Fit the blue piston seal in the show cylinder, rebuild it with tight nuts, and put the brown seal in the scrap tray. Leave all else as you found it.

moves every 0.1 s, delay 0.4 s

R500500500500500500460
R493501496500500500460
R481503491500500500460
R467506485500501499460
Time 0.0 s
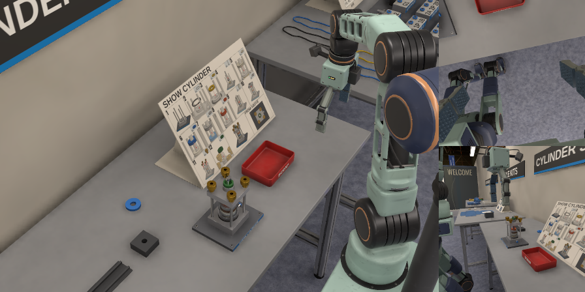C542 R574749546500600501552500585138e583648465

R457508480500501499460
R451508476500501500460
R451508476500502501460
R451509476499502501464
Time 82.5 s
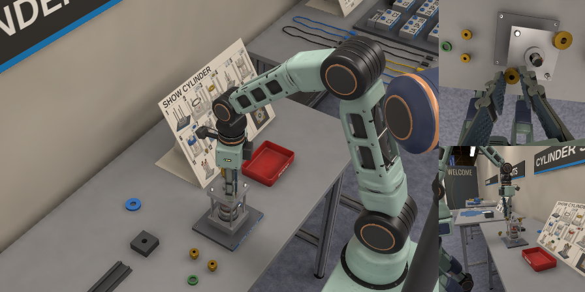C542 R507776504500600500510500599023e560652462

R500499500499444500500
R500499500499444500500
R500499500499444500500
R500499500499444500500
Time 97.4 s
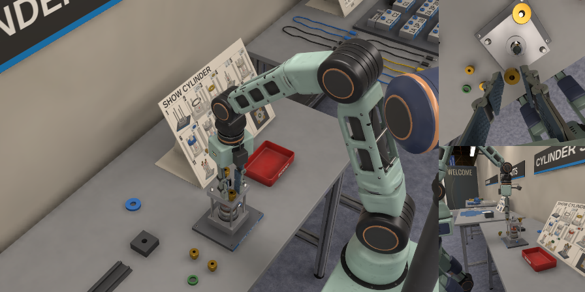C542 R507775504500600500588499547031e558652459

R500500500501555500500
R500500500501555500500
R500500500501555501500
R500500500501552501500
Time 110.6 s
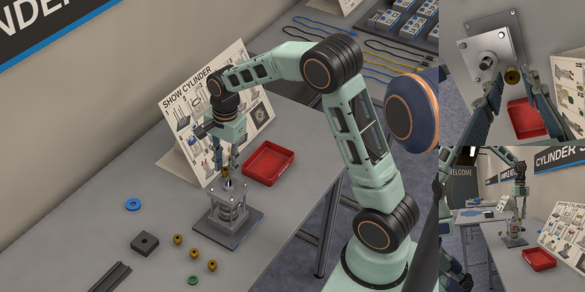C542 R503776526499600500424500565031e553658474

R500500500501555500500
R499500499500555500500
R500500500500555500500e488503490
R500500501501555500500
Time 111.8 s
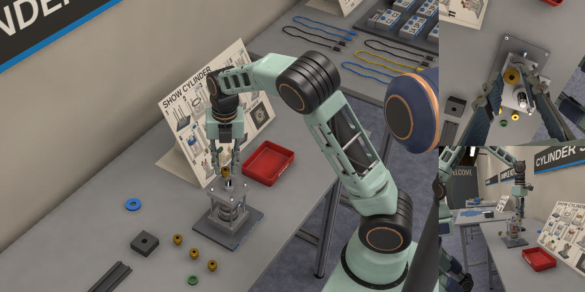C542 R503776526500600500599500484031e539661462

R500500499501554500500
R500500500501554500500
R500500500501554501500
R500500500501551501500
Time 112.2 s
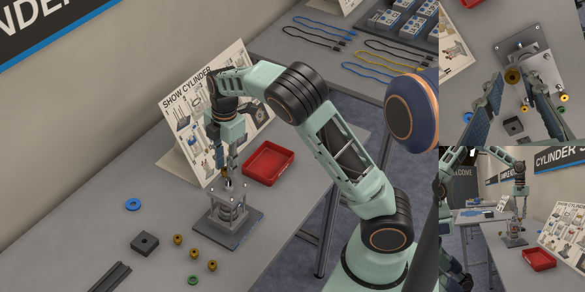C542 R503776526500600500562500422031e535663458

R500500500500532500500
R500500500500511500485
hold
R500500500500496500500
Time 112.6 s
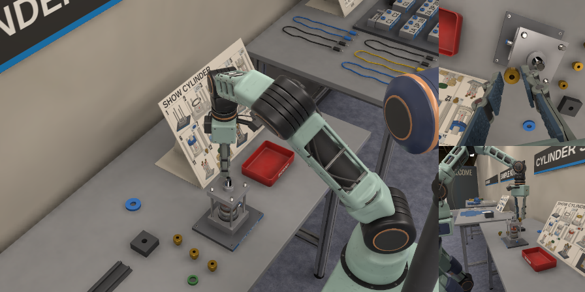C542 R503776526500600500477500403031e528668451

R500500500500476499500e503497504
R500500500499456499500
R500500500499447500500
R500500500499445500490
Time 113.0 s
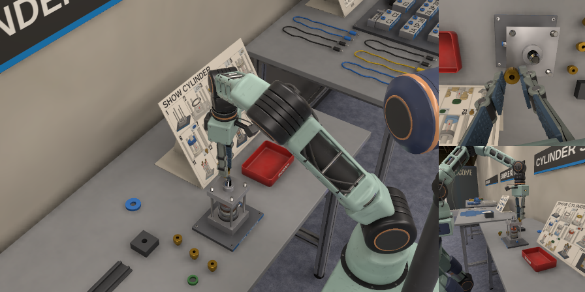C542 R503776526500600500469500405024e527669451

R500500500499446500500
R500501500498445500500
R500501500498446500500
R500501500498445499500e510495511
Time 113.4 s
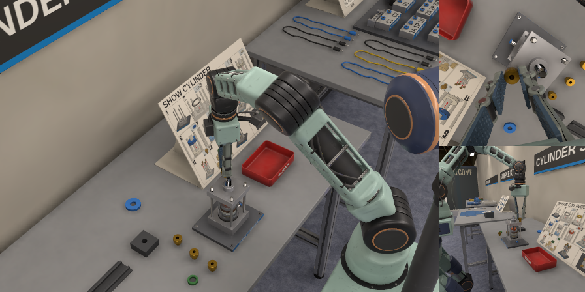C542 R503776526501600501541500409023e532665455

R500501500499446499500
R500501500499445499500
R500501500499446500500
R500501500498446500500
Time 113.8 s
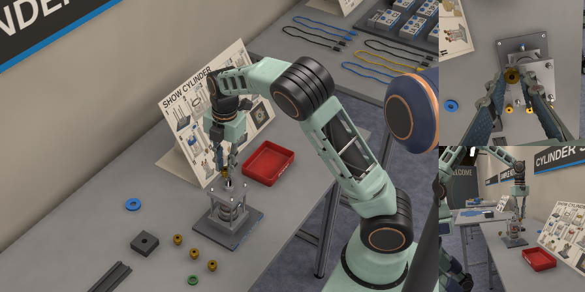C542 R503776526500600501595500469023e539661460

R500501500499446499500
R500501500499445500500e507499507
R500501500499446500500
R500501500499445500500
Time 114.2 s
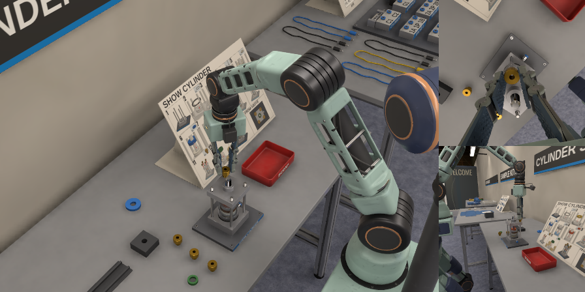C542 R503776526500600501592500540023e543659464

R500501500499444500500
R500501500499445500500
R500501500499446500500
R500501500499446500500
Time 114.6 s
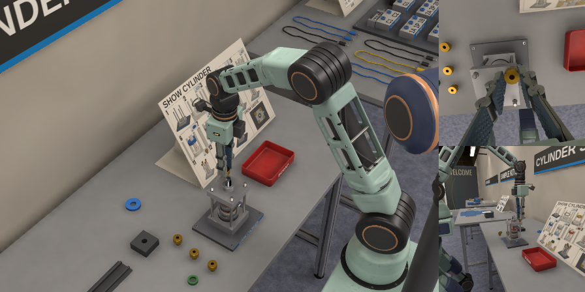C542 R503776526500600500522500598023e547658468

R500501500499445500500
R500501500499445500500
R500501500499444500500
R500501500499445500500
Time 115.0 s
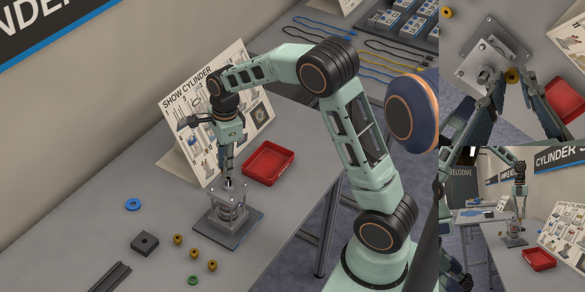C542 R503776526500600501452499588023e551658471

R500501500499445500500e504501507
R500501500499449500500
R500501500500468500500
hold
